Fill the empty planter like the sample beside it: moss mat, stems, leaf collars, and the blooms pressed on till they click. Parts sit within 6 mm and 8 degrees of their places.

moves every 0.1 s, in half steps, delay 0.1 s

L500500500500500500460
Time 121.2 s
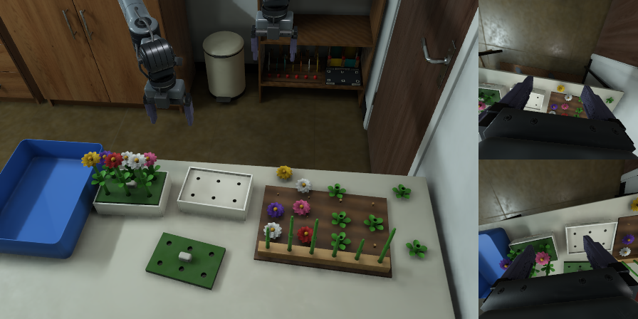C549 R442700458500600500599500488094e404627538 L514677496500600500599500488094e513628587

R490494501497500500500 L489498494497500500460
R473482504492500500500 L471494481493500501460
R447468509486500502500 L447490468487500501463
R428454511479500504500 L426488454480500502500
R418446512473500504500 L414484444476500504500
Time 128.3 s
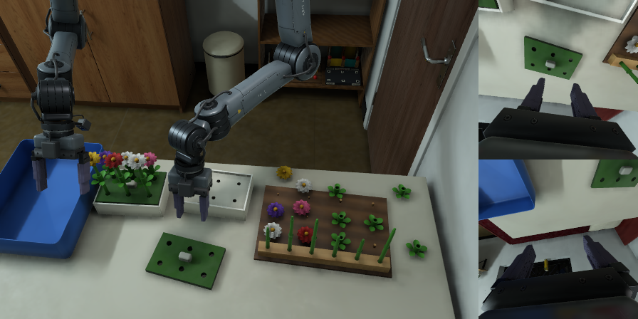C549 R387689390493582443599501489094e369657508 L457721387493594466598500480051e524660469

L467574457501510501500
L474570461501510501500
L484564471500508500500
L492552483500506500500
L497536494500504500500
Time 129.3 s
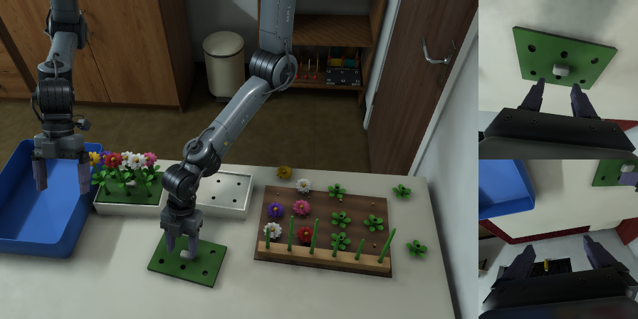C549 R387689390493582443599500489094e369657508 L450741378490594467596500472051e512659460

hold
hold
L508500512500502500500
L516500523
L523498533
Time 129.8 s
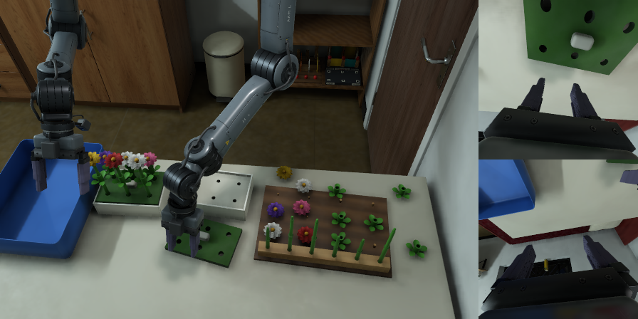C549 R387689390493582443599500489094e369657508 L451741380490594467596500471051e513659461

L522496535
L516500526500502500500
L507506513
L503504503
hold
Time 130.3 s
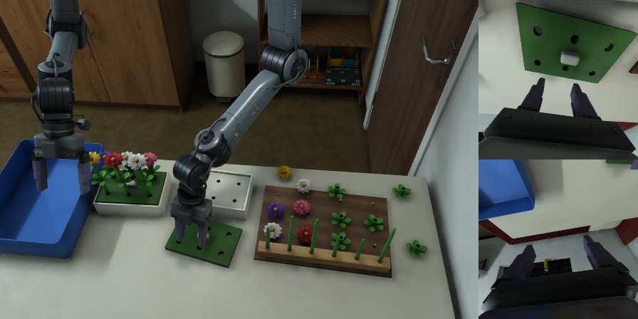C549 R388689391493582443599500489094e369657508 L456741386490594468595500470051e519660467

L500500500
hold
hold
L508500512
L518500525
L525498535500502500500
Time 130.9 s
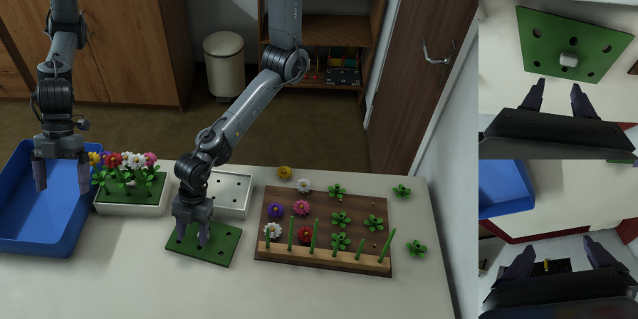C549 R387689390493582443599500489094e369657508 L457741389490594468595500470051e521660470

L525496535
L516500526
L510504513
L503504503
hold
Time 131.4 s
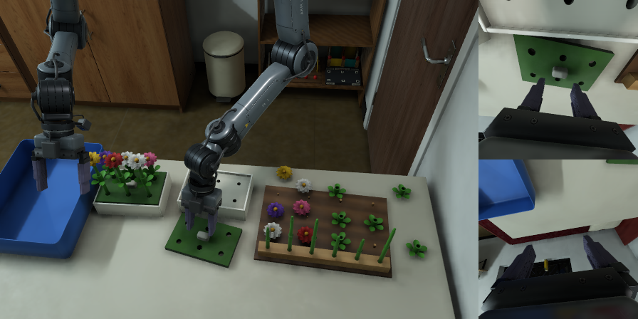C549 R387689391493582443599500489094e369657508 L461741394489594468595500469051e526660474

hold
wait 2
L499510499500502500500
L499522499
L497532500
L499536501
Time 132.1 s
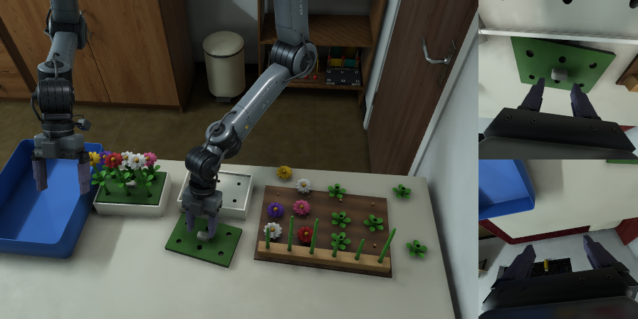C549 R388689390493582443599500489094e369657508 L461744394489594468595500468051e525660474

L500532500
L503524500
L501514501
hold
hold
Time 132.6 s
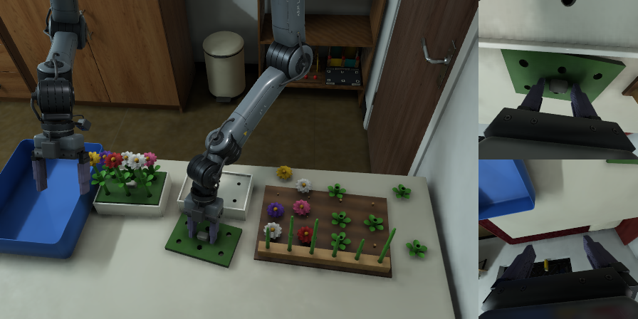C549 R388689390493582443599500489094e369657508 L461751394489594468595500468051e523661472

L499498499500500500476
hold
hold
hold
hold
hold
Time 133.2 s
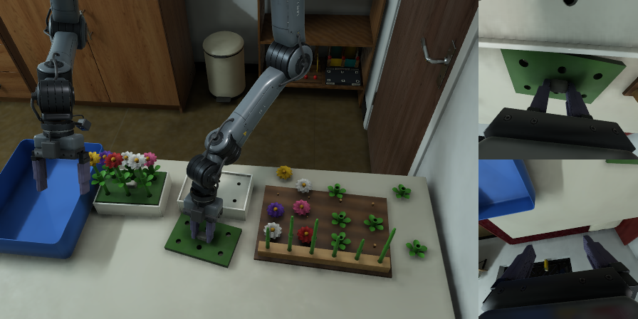C549 R387689390493582443599500489094e369657508 L461751394489594468595500468033e523661472

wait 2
L501488499
L500472497500498500500
L497458494500496500500
L496448493500494500500
L497438506500494500500
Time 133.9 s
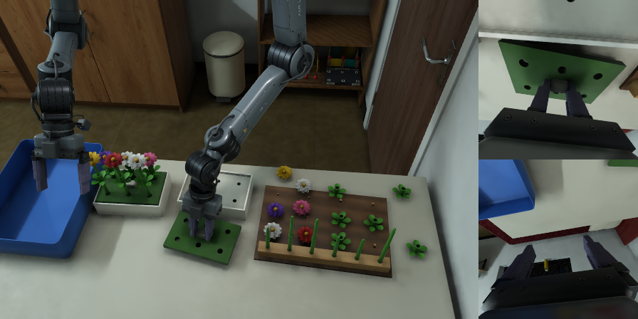C549 R388689391493582443599500489094e369657508 L461746394490594467595500470033e524661473

L502434526500494500500e533496518
L510446554500492500500
L519462575500492500500
L520480588500494500500
L520490591500494500500
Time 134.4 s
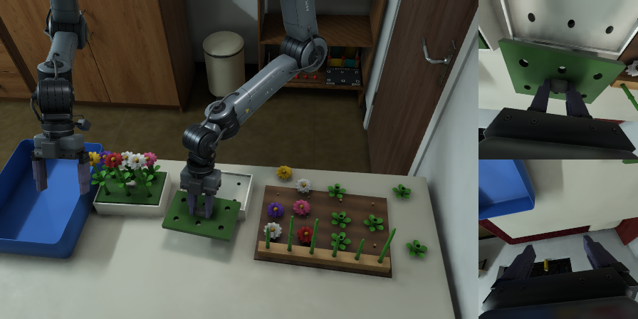C549 R388689390493582443599500489094e369657508 L463730404492594467597500476033e534659480

L519496584500494500500
L519500573
L514498556501498499500
L509496536500498500500
L504496516500498500500
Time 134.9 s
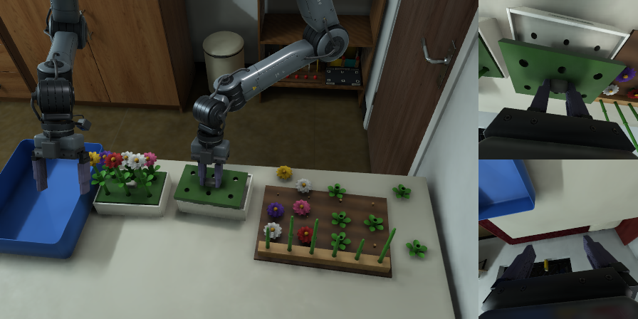C549 R388689391493582443599500489094e369657508 L468729426493594467598500481033e548655484

L501500504
hold
L499500499
hold
hold
hold
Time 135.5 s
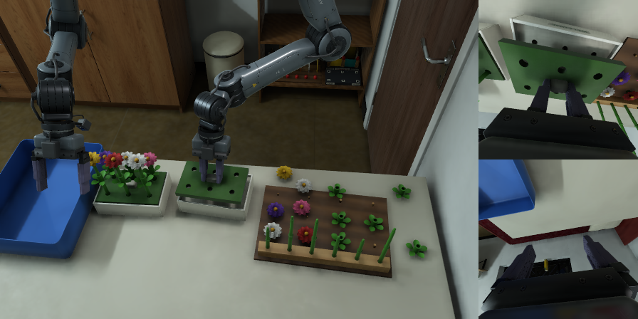C549 R387689390493582443599500489094e369657508 L468729427493594467598500481033e548654484

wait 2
L503510509
L504522516
L504530516
L503530509
L503528503e497502500
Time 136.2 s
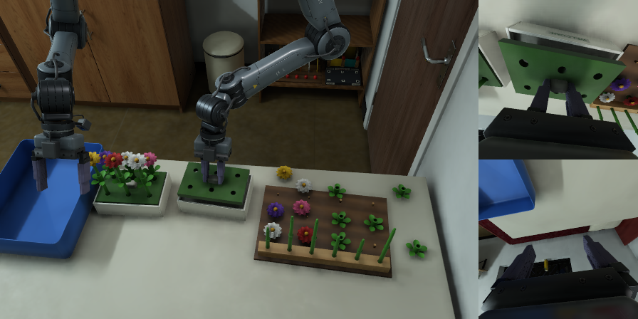C549 R387689391493582443599500489094e369657508 L469734430493594467598500481033e547655486

L501524501e497502497
L501520501e494502503
L501518501
L500512500
hold
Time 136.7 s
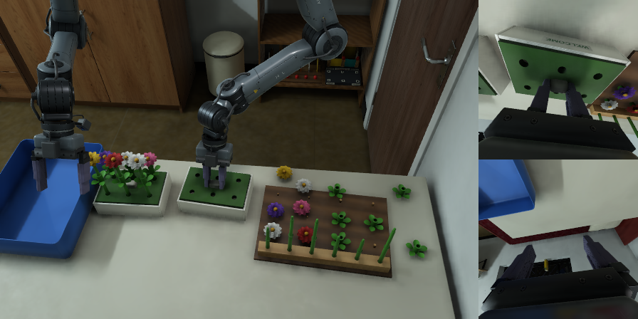C549 R387689391493582443599500489094e369657508 L469740430494594467598500481033e546655486

hold
hold
hold
L500500500500502500517
hold
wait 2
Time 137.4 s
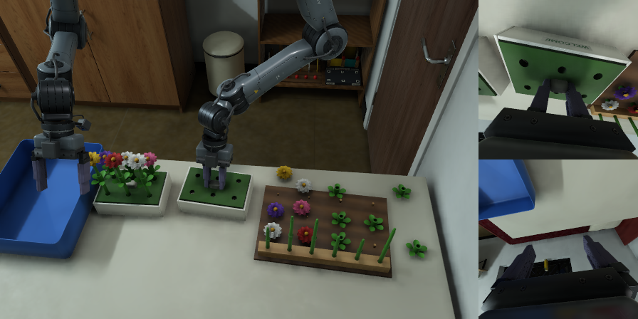C549 R387689390493582443599500489094e369657508 L469740430493594467598500480033e546655486

hold
hold
L499492499
L499474499
L504464499500498500500
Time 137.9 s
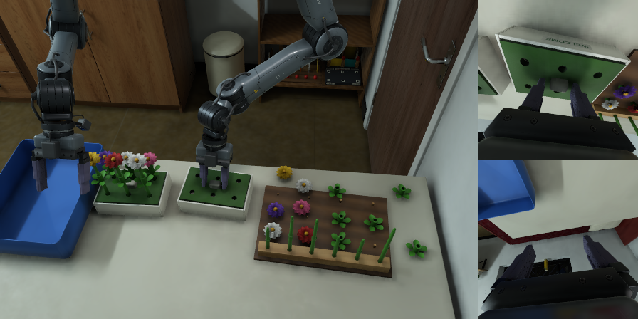C549 R387689390493582443599500489094e369657508 L469737430493594467598500480050e547655486

L516464496
L534468487500496500500
L557470476500494500500
L576470467500494500480
L586474460500492500500
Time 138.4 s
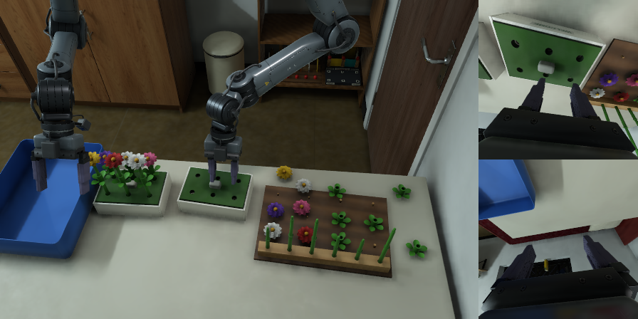C549 R387689390493582443599500489094e369657508 L479729426494594467599500484050e554652488

L585476456500492500500
L583476451500492500500
L581478446499490499500
L579478441499490499500e481504524
L575476437500490500500e466516513
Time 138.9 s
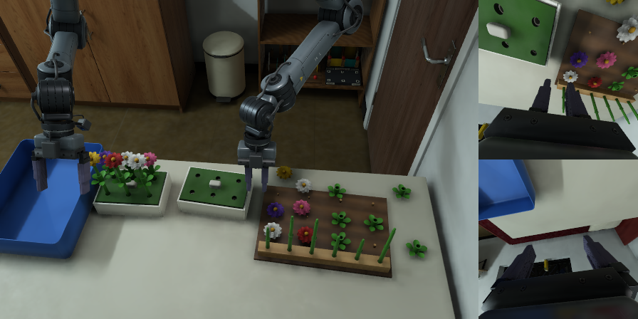C549 R388689391493582443599500489094e369657508 L504721411498594466600500493030e556648501

L572478434500490500500
L561480431500492500500
L550480431500492500500
L534486437500492500500
L518494452
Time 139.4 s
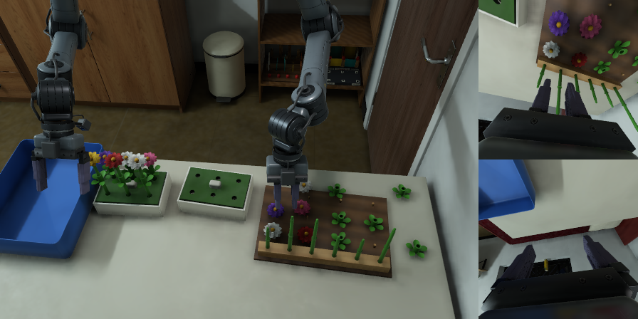C549 R387689390493582443599500489094e369657508 L519716393500594466600501501030e543655496

L506498472
hold
L500500497
hold
L500500500500498500500
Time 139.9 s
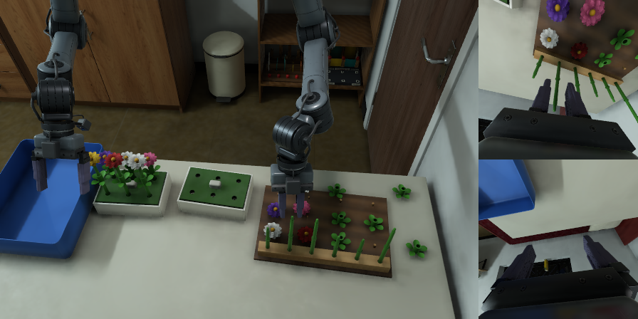C549 R387689391493582443599500489094e369657508 L520716389500594466600500502030e542656492

hold
hold
hold
L499504482
L500508462
L501506455
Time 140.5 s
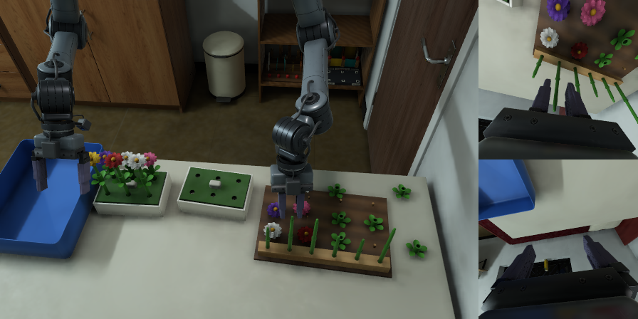C549 R388689391493582443599500489094e369657508 L520717388500594466600501503030e542656491

L500504462
L499504479
hold
hold
L501498501500500500477
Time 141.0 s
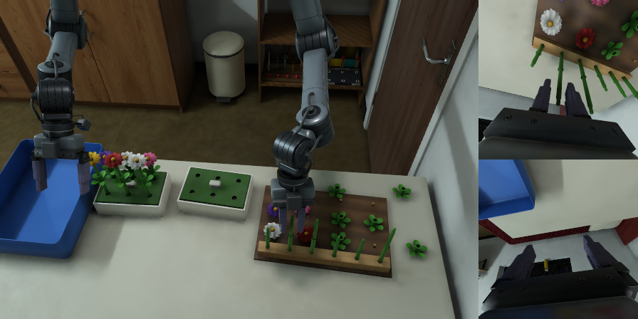C549 R387689390493582443599500489094e369657508 L520718380500594466600501503030e540658483

hold
L500500500
hold
hold
hold
